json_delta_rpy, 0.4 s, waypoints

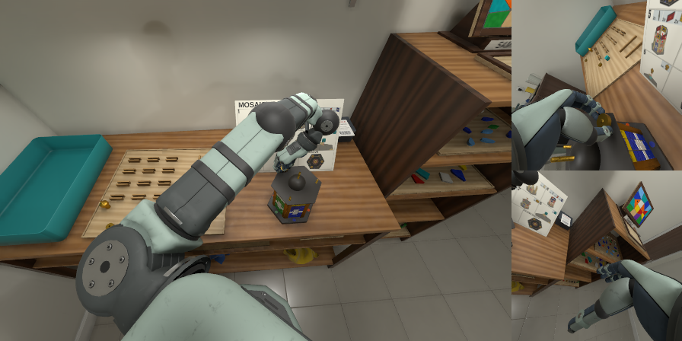R 404 -253 422, 1 0 -100, 100 0 1, 81, tips 13 -10 103, 18 89 104, 3 90 105, -11 90 102. L 509 179 167, -1 -1 -100, 78 -63 0, 20, tips 13 -22 105, 20 -55 105, 5 -54 105, -9 -36 47. Base. Head 33 53. Camera 117 39 684, 51 33 -80, 55 -84 0

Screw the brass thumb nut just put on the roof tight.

{"right": {"position": {"x": -0.2, "y": -0.1, "z": 0.1}, "rotation": {"roll": -0.1, "pitch": 0.0, "yaw": 0.0}}, "left": {"position": {"x": -1.2, "y": 0.6, "z": 5.6}, "rotation": {"roll": 0.1, "pitch": 0.0, "yaw": 10.5}, "grip": 0.30, "thumb": {"thumb_x": 0.0, "thumb_y": 1.0, "thumb_z": 0.0}, "index": {"index_x": 0.2, "index_y": -2.8, "index_z": 0.3}, "middle": {"middle_x": 0.0, "middle_y": -1.7, "middle_z": 0.0}, "ring": {"ring_x": 0.0, "ring_y": 0.0, "ring_z": -0.1}}, "base": {"forward": 0.1, "left": 0.0, "turn_left": 0.0}}
